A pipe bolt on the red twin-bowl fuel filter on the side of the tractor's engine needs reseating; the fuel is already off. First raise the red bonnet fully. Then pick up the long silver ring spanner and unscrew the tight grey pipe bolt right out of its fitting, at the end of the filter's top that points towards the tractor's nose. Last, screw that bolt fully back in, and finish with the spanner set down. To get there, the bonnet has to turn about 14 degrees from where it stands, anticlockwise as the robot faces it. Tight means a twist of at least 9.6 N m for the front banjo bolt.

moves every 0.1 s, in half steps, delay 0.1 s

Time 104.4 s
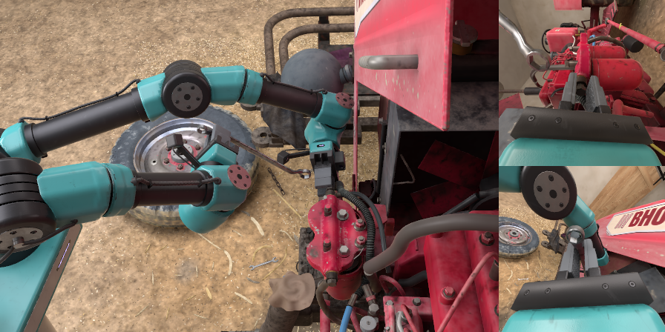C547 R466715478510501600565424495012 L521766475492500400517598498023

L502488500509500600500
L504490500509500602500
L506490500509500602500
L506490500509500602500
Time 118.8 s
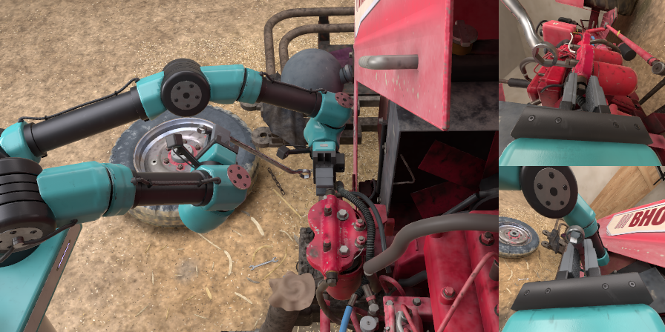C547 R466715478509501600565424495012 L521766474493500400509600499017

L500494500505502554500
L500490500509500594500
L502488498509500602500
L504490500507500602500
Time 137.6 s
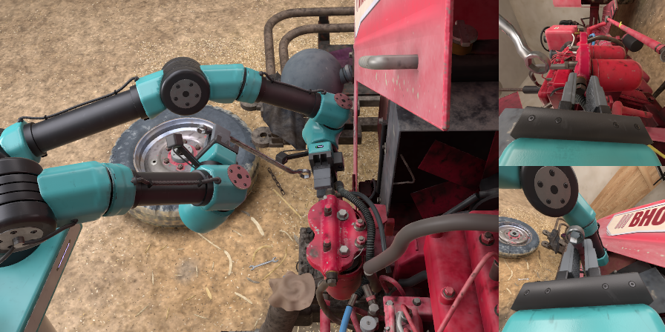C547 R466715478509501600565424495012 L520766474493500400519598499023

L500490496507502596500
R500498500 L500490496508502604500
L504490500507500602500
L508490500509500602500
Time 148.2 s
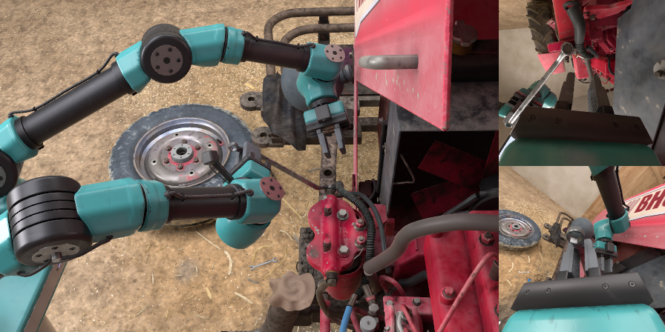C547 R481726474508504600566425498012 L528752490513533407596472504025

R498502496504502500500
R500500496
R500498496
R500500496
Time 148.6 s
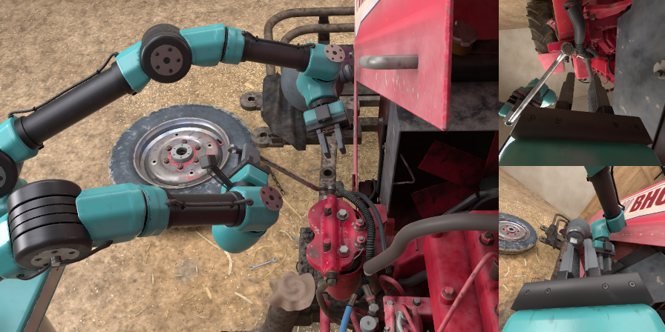C547 R481726473510501600566425494012 L528752490513533407596472504025

R500502498
hold
R500500500
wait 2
R488514500498500492500
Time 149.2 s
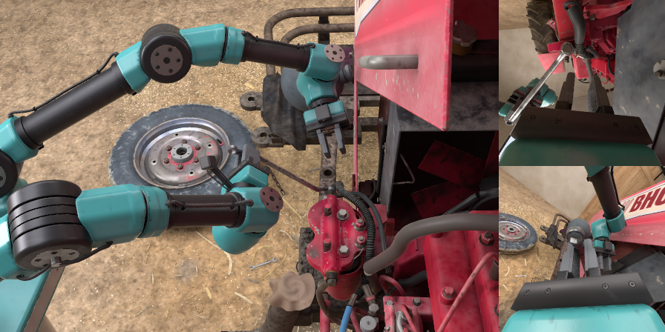C547 R481726473510501600566425494012 L528752490513533407596472504025

R474530502498500480500
R468544502498500474500
R466550502498500470500
R466554500498498470500
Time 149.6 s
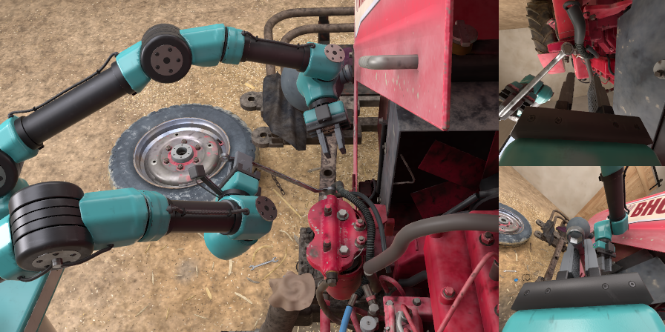C547 R476733474511501599554416495012 L528752491513533407596472504025

R468558500496498470500
R470564500496496468500
R472568498496496468500
R476562498496496472500
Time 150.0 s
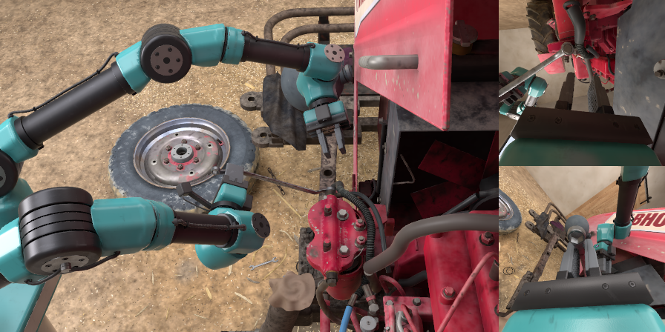C547 R471742474512499599536407495012 L528752490513533407596472504025

R480554496494496478500
R482550496494496482500
R484546496494496486500
hold
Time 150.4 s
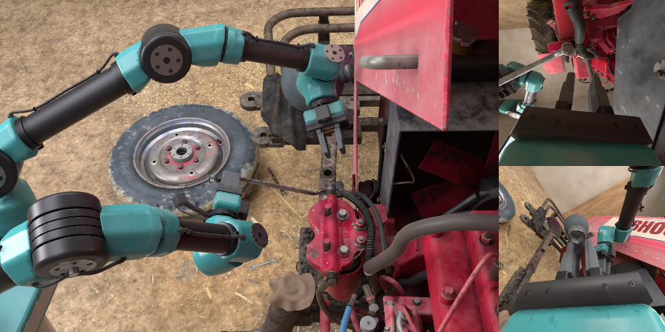C547 R469747475512498599526404495013 L528752490513533407596472504025

R488534494494496492500
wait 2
R494516494496496502500
R498498494496496510500 L500500500
R504484494496496514500
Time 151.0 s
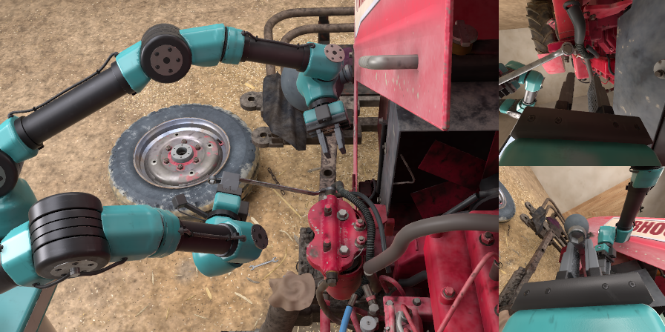C547 R469747475512499599527404495012 L528752490513533407596472504025

R508472494500498516500
R506476496500500512500
hold
R500496500
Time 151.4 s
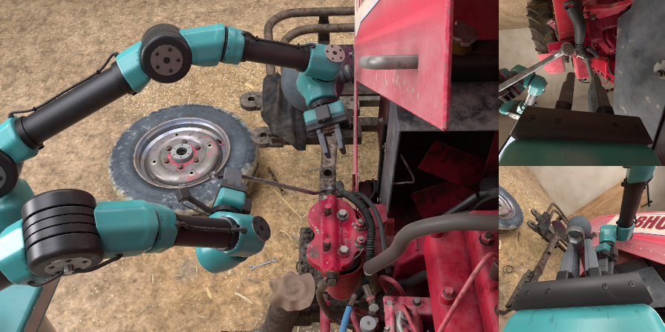C547 R470743474509501600537407497012 L528752490513533407596472504025

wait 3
R502496500
hold
R500498500500500500500
hold
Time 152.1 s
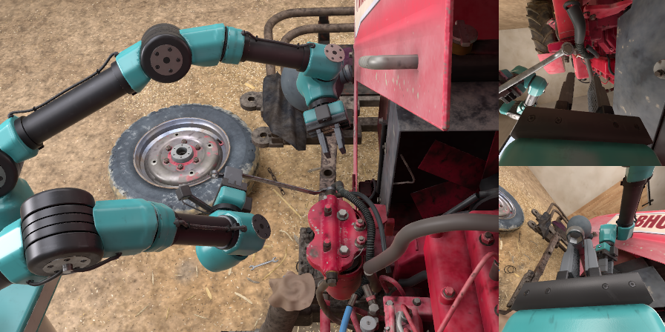C547 R470743474510501600537407497012 L528752491513533407596472504025

hold
R500498500
hold
R500498504
R500498506
R502498508
R502498508
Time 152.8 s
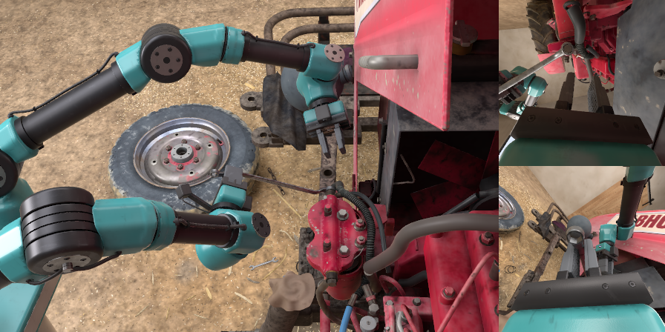C547 R471742474510501599538407497012 L528752490513533407596472504025

R502498510
R500498508
R500500508
R502502508
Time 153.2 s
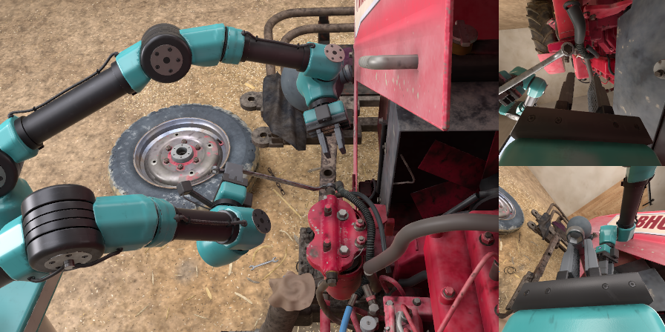C547 R471742476510501600538407497012 L528752490513533407596472504025

R500502510
R498498510
R498498508
hold
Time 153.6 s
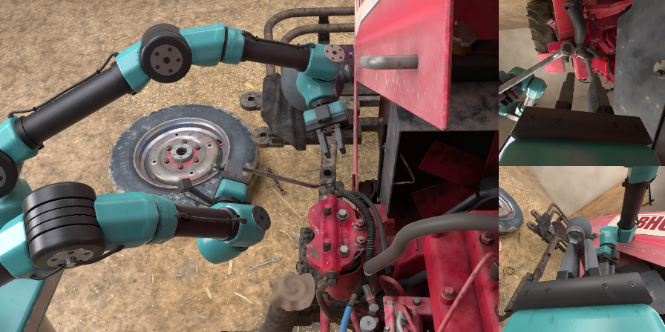C547 R471742479510501600538407497012 L528752490513533407596472504025

hold
hold
R494502494496496496500 L490496502500500500509
R486504490488490494500 L476490504500500500526
R482504484482482492500 L462482509
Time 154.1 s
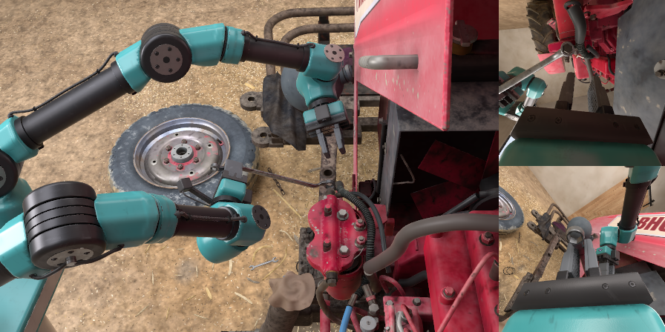C547 R470743478508502600537407499012 L527752491513533407596472504026

R478506478476476488500 L454480509500500500533
R476510472476474486500 L450478511
R478510470476474486500 L448478511500500500532
R482510466478474486500 L448476511
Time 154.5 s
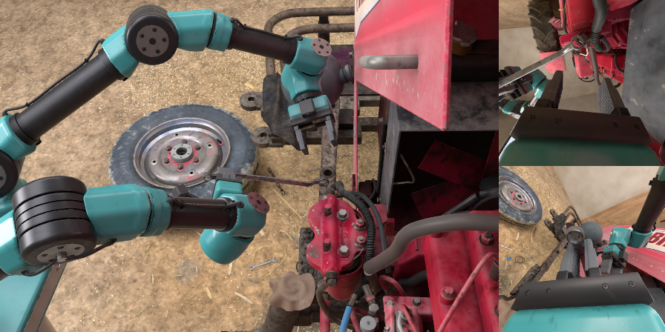C547 R465744474493518598529406519012 L518747492514533407596471504062

R485510464478472484500 L450476511500502500522
R493514460480472482500 L460482509
R501516458482472482500 L472488504
R507516456482472482500 L486494502
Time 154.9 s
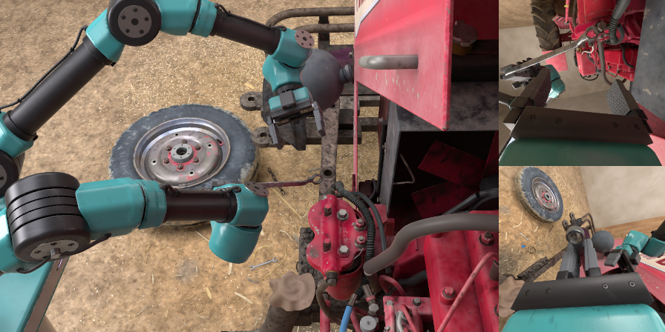C547 R462747466477535591512408538012 L507743495514533407596471504093

R511516456482472482500
R513518456482472480500
R517520456484472478500
R521516456486472478500
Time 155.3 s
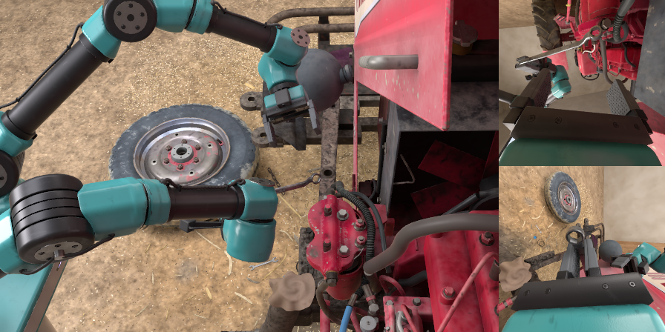C547 R464751456464550579492414551012 L506742495513533407596471504093

R523516456486472478500
R525516458486472478500
R527516462486472478500
R531516462486472476500
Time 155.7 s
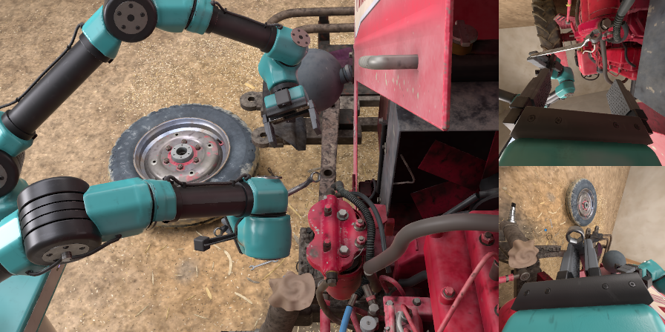C547 R469754446458564564468423555012 L506742495513533407596471504093

R535514461486474476500
R537514463488474476500
R538512465488472474500
R540510467488472474500
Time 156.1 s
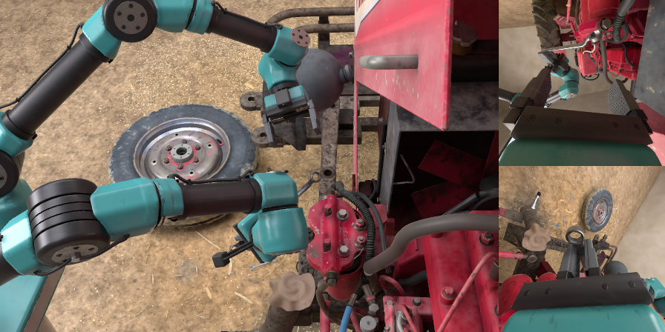C547 R477757438459577548445437554012 L506742495513533407596471504093

R542508469488474476500
R544508471488474476500
R546504473488474474500
R548502477488474474500
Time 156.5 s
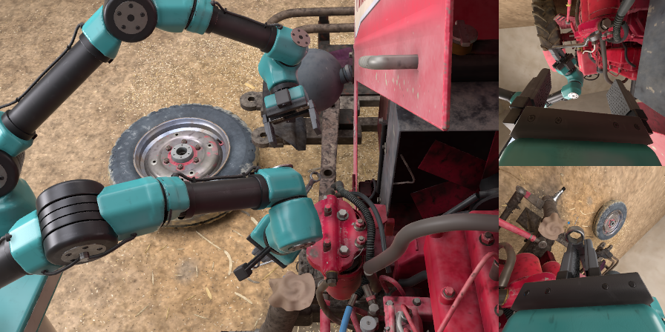C547 R486759431465588532424453546012 L506742495513533407596471504093

R548502479488474474500
R548500481490474474500
R550496483490474474500
R550494487488474474500
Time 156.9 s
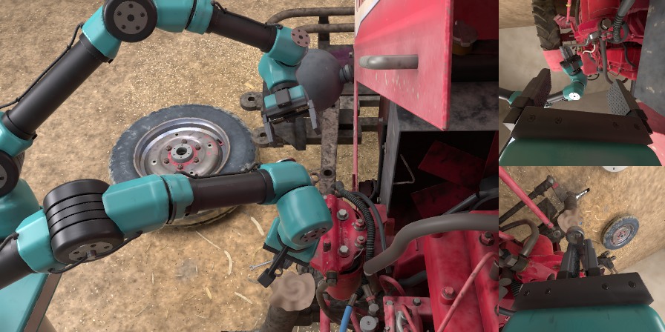C547 R496759426478596518410473533012 L506742495513533407596471504093

R550492491488474474500
R548490493490474474500
R546492495490474476500
R532510498494484484500
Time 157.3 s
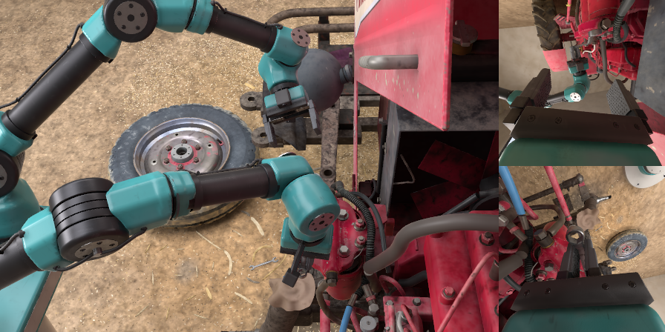C547 R506758423493600506402492516012 L506742495513533407596471504093

R514528500498492492500
R504530500
R500520502
R500514500
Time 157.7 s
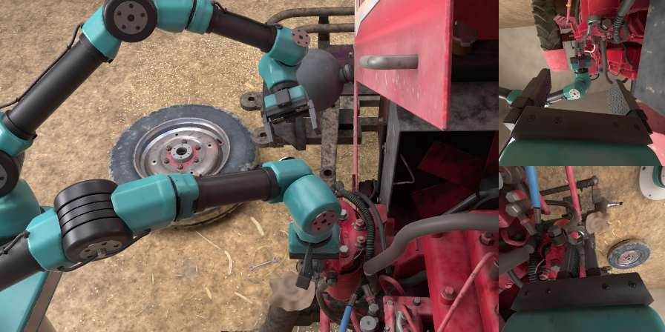C547 R511762423500600502400500508012 L506742495513533407596471504093

R500510500
hold
hold
hold
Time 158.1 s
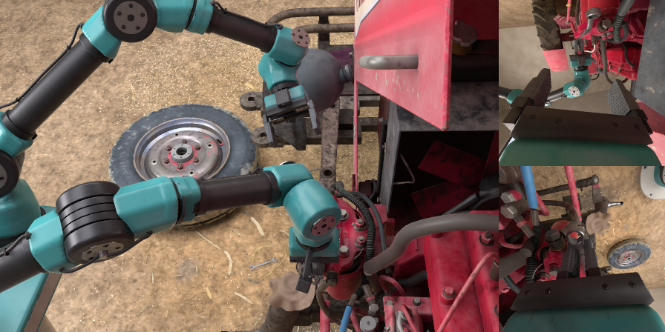C547 R511764423500600503400500508012 L506742495513533406596471504093

R500502500500500500510
R500502500500500500506
hold
hold
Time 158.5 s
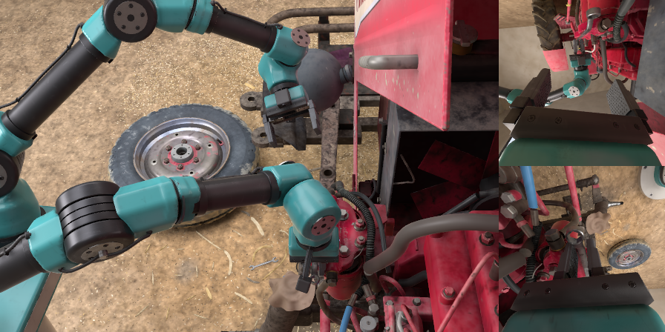C547 R511764423501600503400500508018 L506742495513533406596471504093

R500496500
R500484500
R500468500
R500456500
R498452500500500500511
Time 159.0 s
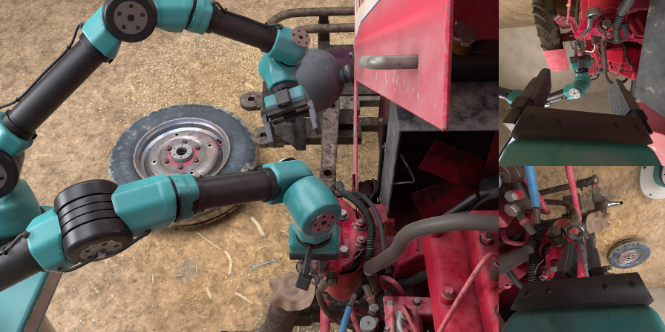C547 R511761423501600503400500508018 L506742495513533406596471504093

R494456500
R486454500498500502529
R478442502
R466436504500500500530
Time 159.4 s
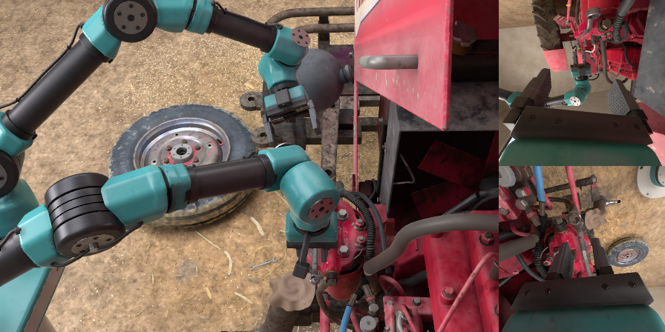C547 R509751423500600503400500508038 L506742495513533406596471504093

R454440505
R446444503500500500529
R444446503
R448454505500500500520
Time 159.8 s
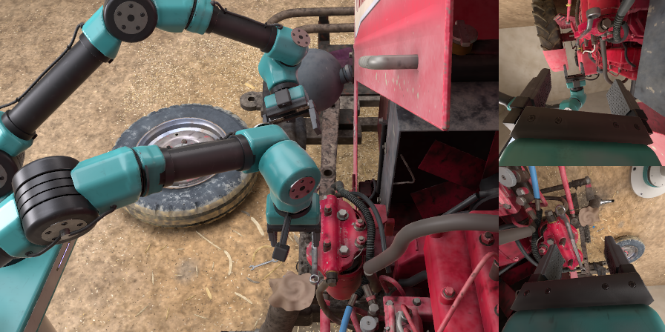C547 R500737424500600503400500508074 L506742495513533406596471503093

R458464505
R474478502
hold
R498498500
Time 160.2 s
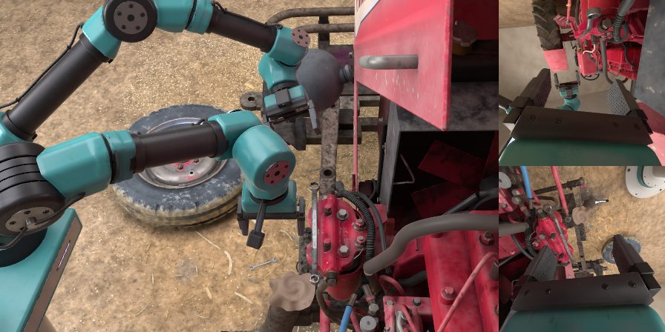C547 R491729425501600503400501508094 L506742495513533406596471503093

R500500500
hold
hold
hold
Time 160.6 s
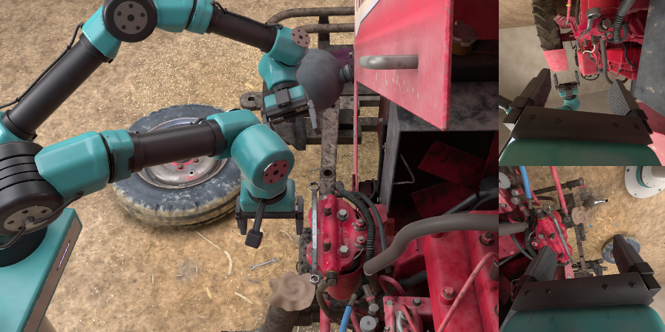C547 R491729425500600503400500508094 L506742495513533406596471504093

hold
hold
hold
hold
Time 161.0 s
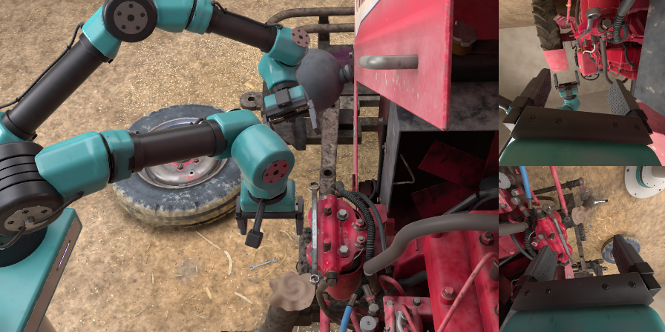C547 R491729425500600503400500508094 L506742495513533406596471504093

done
